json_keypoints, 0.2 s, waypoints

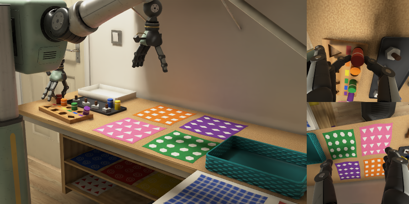R 380 -362 1111, 0 0 -100, 1 100 0, 126, tips 0 -75 145, 23 74 147, 0 74 147, -23 74 147. L 393 303 850, -2 0 -100, 100 -1 -2, 27, tips 0 22 145, 23 -87 142, 0 -22 146, -23 -79 145. Base. Camera -724 -1275 1373, 75 60 -28, 64 -77 3
{"right": {"points": [380.3, -363.1, 1230.8, 379.3, -435.5, 1110.5, 380.3, -289.4, 1111.2], "thumb": [0.0, -75.3, 145.1], "index": [23.0, 73.6, 146.7], "middle": [0.0, 73.6, 146.7], "ring": [-23.0, 73.6, 146.7]}, "left": {"points": [395.1, 302.5, 970.0, 416.1, 302.6, 849.6, 369.4, 303.2, 850.5], "thumb": [0.0, 22.2, 144.7], "index": [23.0, -86.8, 141.5], "middle": [0.0, -22.1, 146.5], "ring": [-23.0, -79.3, 144.8]}, "base": [0.0, 0.0, 0.000]}

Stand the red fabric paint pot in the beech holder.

{"left": {"points": [395.5, 303.2, 968.4, 409.0, 303.4, 848.1, 377.3, 303.8, 848.7], "thumb": [0.0, 13.6, 142.7], "index": [23.0, -88.6, 140.2], "middle": [0.0, -9.1, 141.6], "ring": [-23.0, -79.2, 144.9]}}
